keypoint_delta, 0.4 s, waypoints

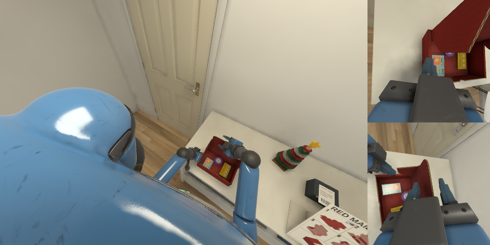R 236 651 342, -19 67 72, 46 -59 67, 50. L 123 822 333, 56 77 30, 70 -24 -68, 0. Base. Camera 913, 0 80 60, 100 0 0

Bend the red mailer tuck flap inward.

R500500502518476527482524473 L501509499498502498498502498 B500500500
